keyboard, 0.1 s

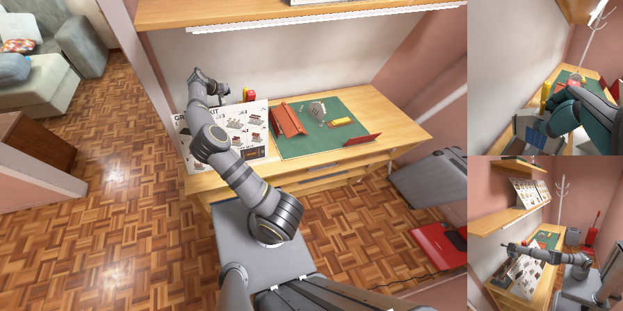R -62 502 689, -14 83 54, 97 0 25, 13, tips 12 26 104, 17 52 105, 3 52 105. Base. Head -15 58. Camera 715, 0 85 53, 100 0 0

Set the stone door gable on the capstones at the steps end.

> x13
